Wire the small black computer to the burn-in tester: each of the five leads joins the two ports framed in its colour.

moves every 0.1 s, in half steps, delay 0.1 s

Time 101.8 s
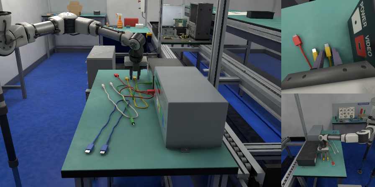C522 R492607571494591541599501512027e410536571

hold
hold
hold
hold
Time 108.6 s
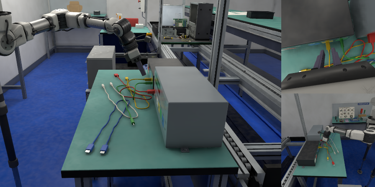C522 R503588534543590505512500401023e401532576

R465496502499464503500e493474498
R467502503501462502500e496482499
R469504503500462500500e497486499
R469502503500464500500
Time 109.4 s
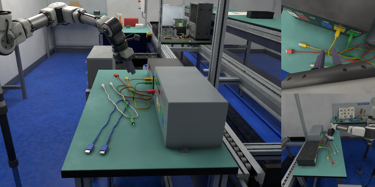C522 R489587535533591525561500421023e399525575

R467500502501462502500e504484494
R467502502501464502500e506488494
R467504502500464500500e503494497
R467502502498462501500e503494497
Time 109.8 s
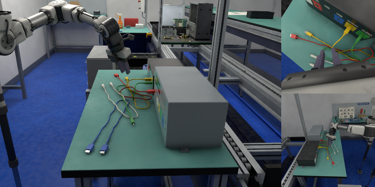C522 R482587535524591533580500440023e400522574

R466502500498462501500e506492494
R467502502500462500500
R466502500501464502500
R466502500499464503500
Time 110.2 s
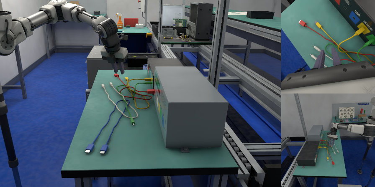C522 R475588535515591538594500465023e400521573

R466502500498462501500
R466504500500462500500
R466506500500462500500e500496500
R466512500498462501500e498498501
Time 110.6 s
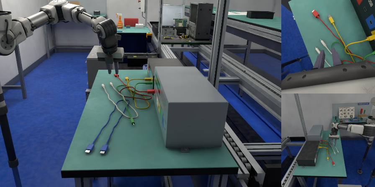C522 R468588535503592540600500491023e401521573

R464518500498464501500
R463526498498464501500
R465528498500466500500
R470524498500472500500
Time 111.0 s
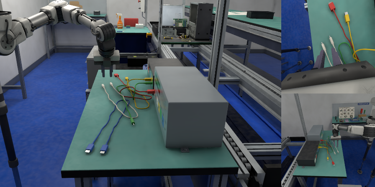C522 R461592535494592538599500515023e400522574

R478518497500480500500
R489510498500488500500
hold
hold
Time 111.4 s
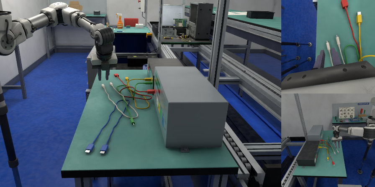C522 R456596534488592537595500530023e400525574

hold
R498514507498500501500
R498530513
R497538516
R496536512e494512506
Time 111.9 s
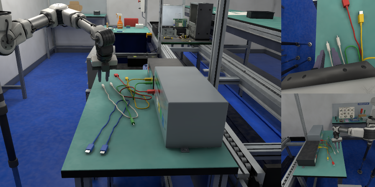C522 R456599536487592536595501531023e399527575

R495532510e497508503
R498526507
R499516504
hold
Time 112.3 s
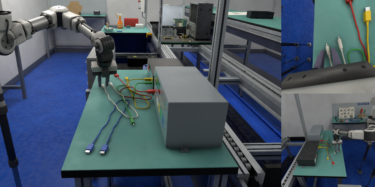C522 R455606538487592536595501531023e399529576

hold
R500500500500500500477
R500500500
hold
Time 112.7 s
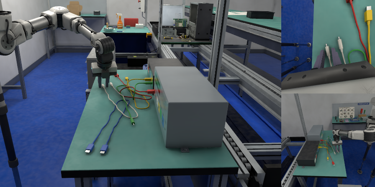C522 R455606538487592536595501531023e399530576

hold
hold
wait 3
R502472493
R505446485500502500500
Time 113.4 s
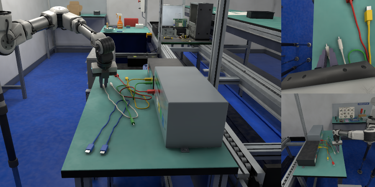C522 R455606538487592536595501531011e399530576

R513428472500510500500
R522430460500518500500e522464479
R527452452500526500500e530470476
R529478451500534500500
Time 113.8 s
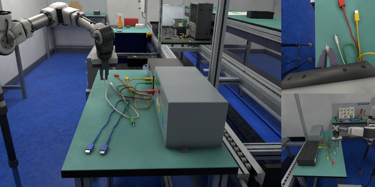C522 R458593533490592537597501524011e401524574

R529494451500538500500
R531498450500538500500
R531500450500538500500
R531500450500538500500
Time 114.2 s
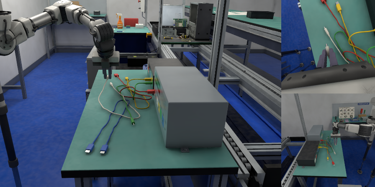C522 R464590522500592539600501498011e408522569

R531498450499538498500e530498476
R528498449499538498500e528496477
R528500449500540500500e528500477
R528500449500540500500e526500478
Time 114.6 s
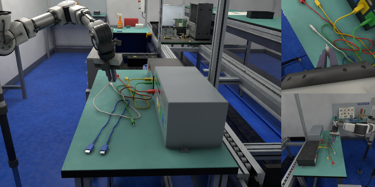C522 R470590513509592537597500474011e415522564

R531500450500538500500
R530498449499538498500
R530500447498538501500
R528500449498538501500
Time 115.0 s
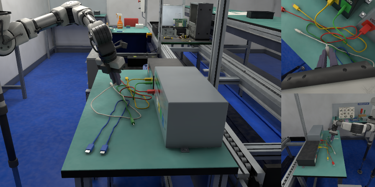C522 R477590501521592533584500445011e421523560

R528500449500538500500
R528498447499538498500e522500477
R528498447500538500500e520498478
R528498449500538500500e520502478
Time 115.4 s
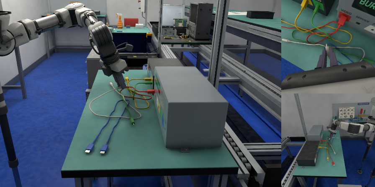C522 R482590492528592526568500426011e425524555

R530500447500538500500e520508480
R528500447499538498500e518508481
R528500447500538500500e518508481
R528500449498538501500e518508479
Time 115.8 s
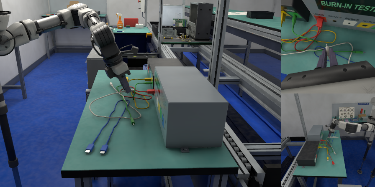C522 R488590481534592517545500411011e430525550

R530506453498538501500
R533514462500534500500
R543524478499528498500
R552530490499522498500
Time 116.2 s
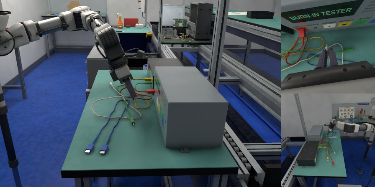C522 R494591470537593507519500402011e434528546

R551522499500512500500
R543508501
R524502502
hold
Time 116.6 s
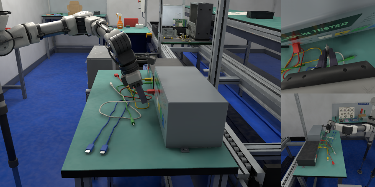C522 R506596469538592502506500400011e436533544

hold
hold
R508498499e501496497
R517498500e504494492
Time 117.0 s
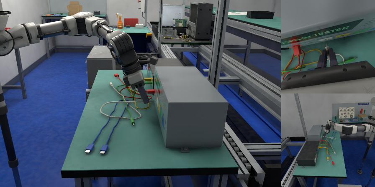C522 R507596469538592502506500400011e436533544

R519500499
R517500500
R517500500
R520500501499500498500
